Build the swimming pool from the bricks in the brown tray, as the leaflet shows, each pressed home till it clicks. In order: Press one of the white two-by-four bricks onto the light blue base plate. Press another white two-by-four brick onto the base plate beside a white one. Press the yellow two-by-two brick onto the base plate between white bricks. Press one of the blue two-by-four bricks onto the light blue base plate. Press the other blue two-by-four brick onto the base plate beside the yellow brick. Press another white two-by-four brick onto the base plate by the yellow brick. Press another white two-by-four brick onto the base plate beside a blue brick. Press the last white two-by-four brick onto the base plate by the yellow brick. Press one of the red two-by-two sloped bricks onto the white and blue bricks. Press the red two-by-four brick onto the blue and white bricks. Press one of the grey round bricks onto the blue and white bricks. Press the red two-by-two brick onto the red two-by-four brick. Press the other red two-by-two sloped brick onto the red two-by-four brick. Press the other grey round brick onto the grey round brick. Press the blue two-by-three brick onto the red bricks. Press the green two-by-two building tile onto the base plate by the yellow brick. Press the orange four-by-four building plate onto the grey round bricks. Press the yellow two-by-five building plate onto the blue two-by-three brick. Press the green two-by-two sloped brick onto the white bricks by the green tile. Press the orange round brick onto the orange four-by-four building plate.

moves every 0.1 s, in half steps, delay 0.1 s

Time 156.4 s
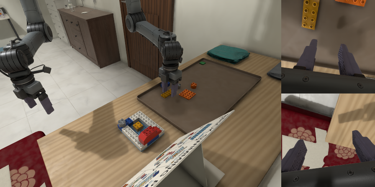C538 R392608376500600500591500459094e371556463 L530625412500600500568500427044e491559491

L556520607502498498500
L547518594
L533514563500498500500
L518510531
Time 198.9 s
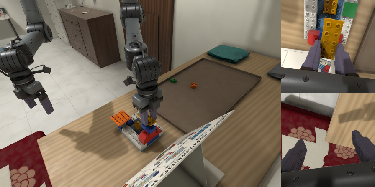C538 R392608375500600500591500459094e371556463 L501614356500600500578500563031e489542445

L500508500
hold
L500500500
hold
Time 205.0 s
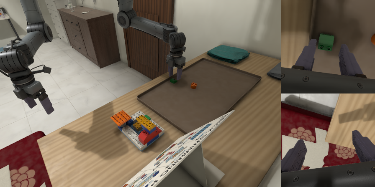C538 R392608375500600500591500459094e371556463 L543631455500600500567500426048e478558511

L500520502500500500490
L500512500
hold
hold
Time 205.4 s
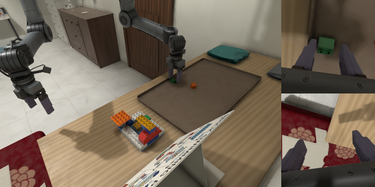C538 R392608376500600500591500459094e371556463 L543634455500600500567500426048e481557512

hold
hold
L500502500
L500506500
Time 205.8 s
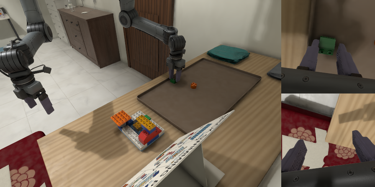C538 R392608376500600500591500459094e371556463 L543635455500600500567500426038e481557512

L500510500
L500510500
L500508500500500500484
hold
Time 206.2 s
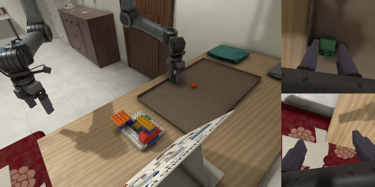C538 R392608376500600500591500459094e371556463 L543637455500600500567500426038e482557513

L500502500
hold
hold
hold
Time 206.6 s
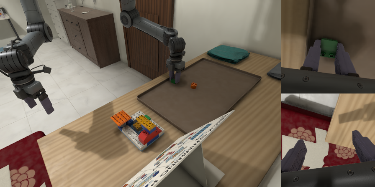C538 R392608376500600500591500459094e371556463 L543637455500600500567500426031e483557513

L500498498
L499494490500504500500
L496488478500512500500
L490484445500526500500
L483480414500542500500
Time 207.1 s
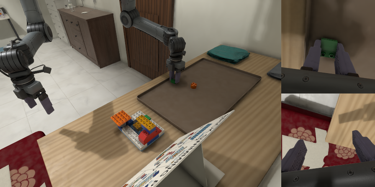C538 R392608376500600500591500459094e371556463 L542636452500600500564500423030e483558512

L474474398500552500500
L466470393500558500500
L460468395500560502500
L454468398500560502500
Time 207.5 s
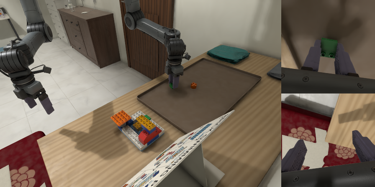C538 R392608376500600500591500459094e371556463 L535629428500600501525500403030e492559499

L446466401498558500500
L439466409498558500500
L432468414500558502500
L428468416500558502500
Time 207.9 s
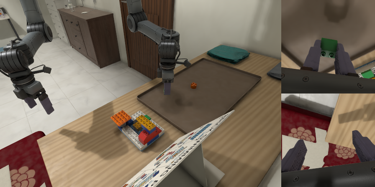C538 R392608376500600500591500459094e371556463 L524623410500600500485500401030e494559489

L420470420500560500500
L415474427500558500500e490488447
L415478435500554500500
L422482446500548500500
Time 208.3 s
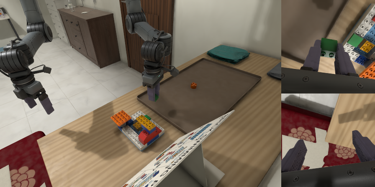C538 R392608375500600500591500459094e371556463 L506616392500600500443500418030e492556475

L447488466500532502500
L471492484500516502500
L488496495
hold
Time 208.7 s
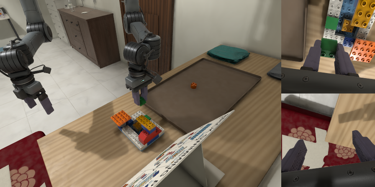C538 R392608375500600500591500459094e371556463 L494613384500600500423500436030e490554467

hold
hold
L500510500
L500520500
L500534502
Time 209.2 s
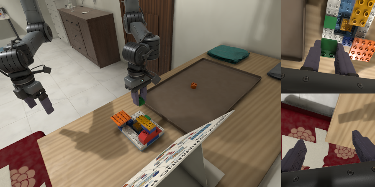C538 R392608376500600500591500459094e371556463 L493614384500600500423500436030e491554467

L498546500
L500552500
L502548500
L502542500
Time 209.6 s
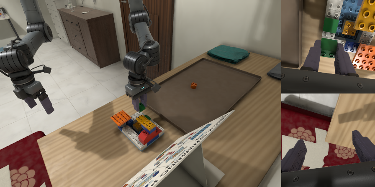C538 R392608376500600500591500459094e371556463 L493623384500600501423501436030e498553467

L500534500
L500520500
L500508498
hold
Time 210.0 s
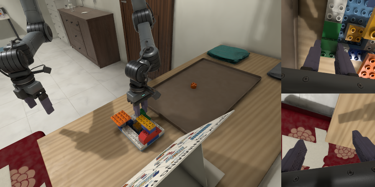C538 R392608376500600500591500459094e371556463 L493631384500600500423500436030e502552466

L500502500
hold
L502502500
L502504502
L500506502
L500510504
L500516506
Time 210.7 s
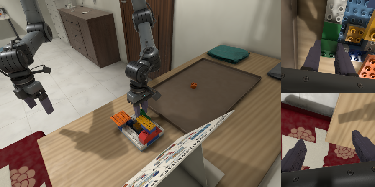C538 R392608375500600500591500459094e371556463 L493631384500600500423500436030e502552466

L499520508
L499518510
hold
hold
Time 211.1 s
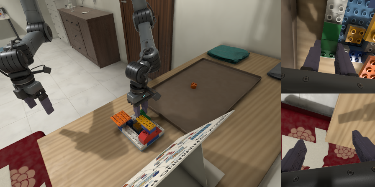C538 R392608375500600500591500459094e371556463 L493632384500600500423500436030e502552466

L500510506
L500502502500500500511
L500502500
hold
hold
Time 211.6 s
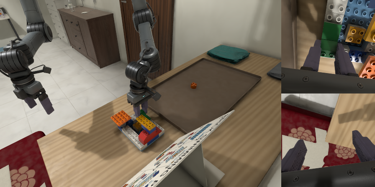C538 R392608376500600500591500459094e371556463 L493632384500600500423500436030e502552465

hold
hold
L500494500
L500478500
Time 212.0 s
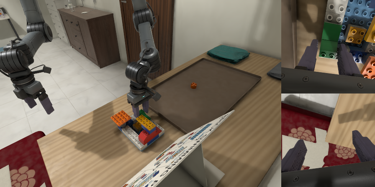C538 R392608376500600500591500459094e371556463 L493632384500600500423500436041e502552465

L498466500
L500466500
L506470504500496500503
L525476518500486500500
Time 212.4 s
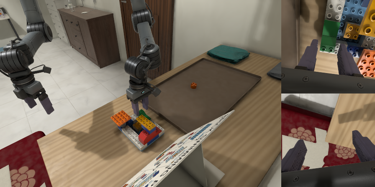C538 R392608376500600500591500459094e371556463 L493626384500600500423500436041e500553466

L545484536502472500500
L570492556502456500500
L589496569500446500500
L596500576500440500500
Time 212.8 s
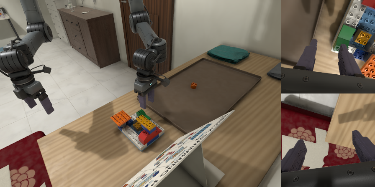C538 R392608375500600500591500459094e371556463 L503622391500600500439500421044e497556474

L598504578500438500500
L598508576500438498500
L600510576502438498500
L600512578500438500500e495504536
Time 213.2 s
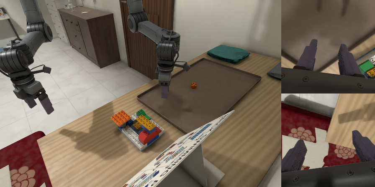C538 R392608376500600500591500459094e371556463 L526623408500600500482500402044e495558486

L598514576500438500500e498502530
L598516578500438498500
L598516576500440498500
L593516571500444500500
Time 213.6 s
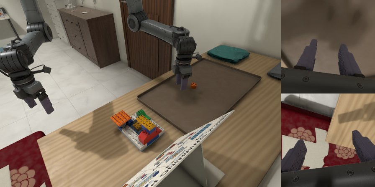C538 R392608375500600500591500459094e371556463 L551626427500600500535500406044e496558493

L580516560500450500500
L553516540502466498500
L529514520502482498500
L510508507
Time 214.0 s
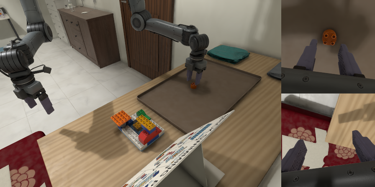C538 R392608376500600500591500459094e371556463 L566629438500600500562500422044e500558494

L502502502
hold
hold
L500510498
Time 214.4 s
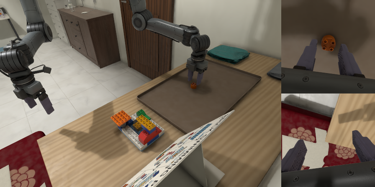C538 R392608376500600500591500459094e371556463 L567630439500600500564500423044e501558494

L498520496
L498528498
L500532500500500500478
L500520500
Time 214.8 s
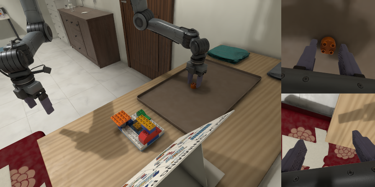C538 R392608375500600500591500459094e371556463 L567635438500600501564500423044e503558495

hold
hold
hold
hold
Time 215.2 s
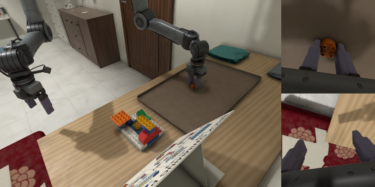C538 R392608375500600500591500459094e371556463 L567637438500600500564500423031e504557495

hold
L492494493
L479488484
L451482464500500500490
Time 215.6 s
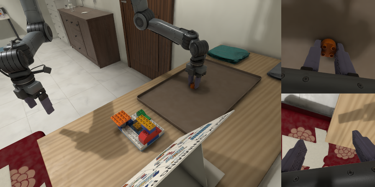C538 R392608376500600500591500459094e371556463 L566636437500600500564500423030e504557495

L424476446
L407472431
L400470424
L398468424
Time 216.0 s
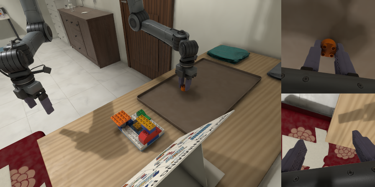C538 R392608376500600500591501459094e371556463 L548630425500600501564500423030e496559495

L396466424
L396466424
L398466422
L398468424
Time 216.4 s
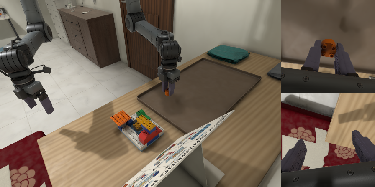C538 R392608376500600500591500459094e371556463 L524623408500600501564500423030e491559491

L396468424
L396472424
L398476424
L398482424
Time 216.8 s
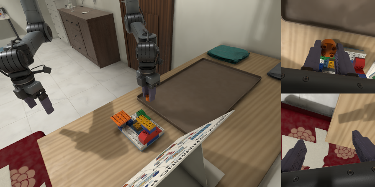C538 R392608376500600500591500459094e371556463 L501616391500600501564500423030e490558482

L398486424
L405490428
L416494439
L445496460
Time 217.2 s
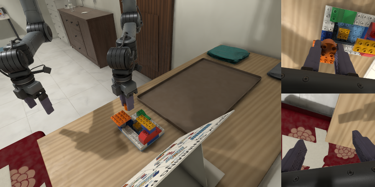C538 R392608375500600500591500459094e371556463 L478613376500600501564500423030e487554467

L471498480
L490500493
hold
L500500500
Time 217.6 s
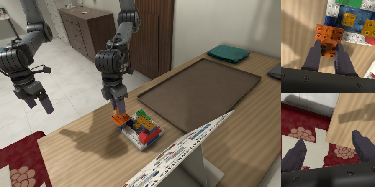C538 R392608376500600500591500459094e371556463 L472613371500600500564500423030e484551460

hold
L500502500
L500510500
L500518500
L500526500498498500500
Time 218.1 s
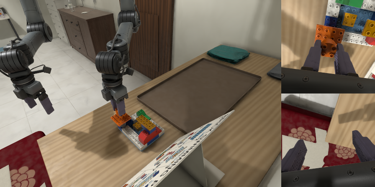C538 R392608375500600500591500459094e371556463 L472615371500600501564500423030e484551460

L500530500
L500522500
L500508500
L500502500
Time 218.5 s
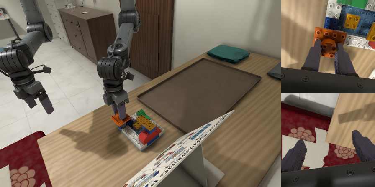C538 R392608376500600500591500459094e371556463 L472620371500600500565500424030e485551460

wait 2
L500504500
L500506502
L500506502
L500512504
L502516506
L501518508
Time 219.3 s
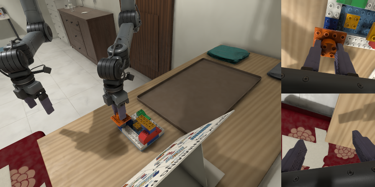C538 R392608375500600500591500459094e371556463 L472620371500600499565499424030e485551460

L501518508502500500500
L501518510
hold
hold
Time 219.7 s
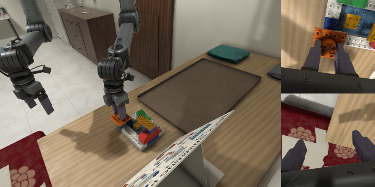C538 R392608375500600500591500459094e371556463 L472620371500600499565500424030e485551460

L500510504
L500502502502500500511
L500500500
hold
hold
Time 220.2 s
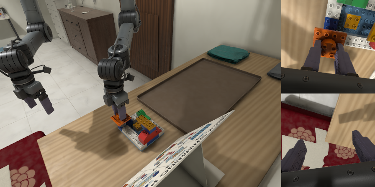C538 R392608376500600500591500459094e371556463 L472620371500600500565500424030e485551460

hold
hold
hold
L500494500
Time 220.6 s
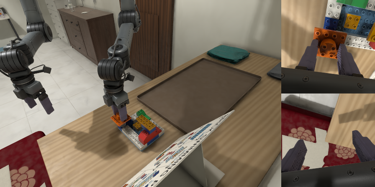C538 R392608376500600500591500459094e371556463 L472621371500600500565500424041e485551460

L500486500
L500474500
L500468500500500500540
L506472502500500500540
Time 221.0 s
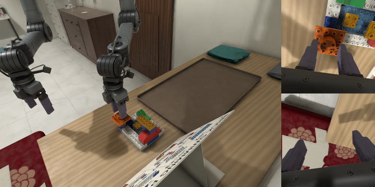C538 R392608376500600500591500459094e371556463 L472616371500600500565500424041e485551460

L516476505500502500540
L537460511500506500540
L557442516500508500540
L573438520498510502529
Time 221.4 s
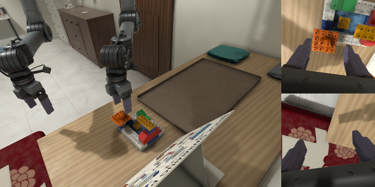C538 R392608376500600500591500459094e371556463 L478608373500600500562500422072e485552462

L579444522498512502500
L578458524500512502500
L579468522500512500500
L573482522500510500500
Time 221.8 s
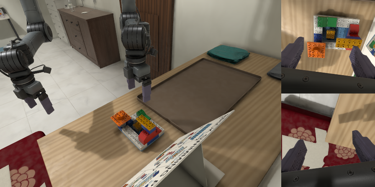C538 R392608376500600500591500459094e371556463 L496597378498600498555500417094e485554466

L565494519500508500500
L543500513500506500500
L524500506
L508500501500502500500
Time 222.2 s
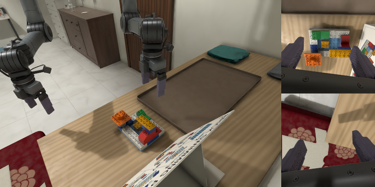C538 R392608376500600500591500459094e371556463 L508595381497600498550500414094e486554467

hold
hold
hold
hold
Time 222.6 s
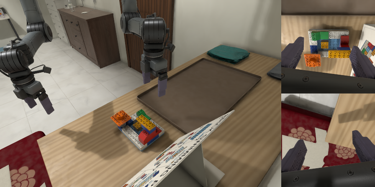C538 R392608376500600500591500459094e371556463 L508595381497600498550500413094e486554467

hold
hold
hold
hold
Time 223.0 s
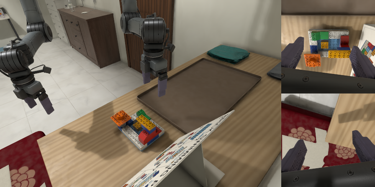C538 R392608376500600500591500459094e371556463 L508595381497600498550500413094e487554467

done
